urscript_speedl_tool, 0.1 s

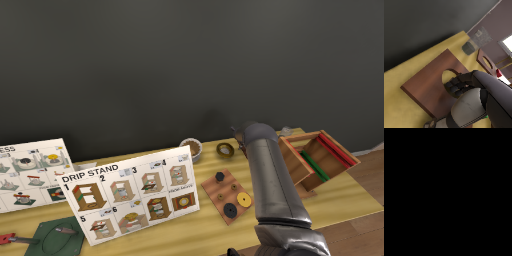R 331 684 498, -2 99 10, 98 0 20, 68, tips 13 -1 105, 18 79 105, 3 79 105, -10 80 102. Base. Head -11 46. Camera 697, 0 72 70, 100 0 0

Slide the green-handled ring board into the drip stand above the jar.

speedl(in_tool([0.000, 0.000, 0.000, 0.00, 0.00, 0.00]), a=5)
rq_move(45)
set_thumb([0.000, 0.021, 0.000])
set_index([0.000, -0.030, 0.000])
set_middle([0.000, -0.020, 0.001])
set_ring([0.001, -0.026, 0.002])
set_base([0.000, 0.000, 0.00])
set_head([0.00, 0.00])
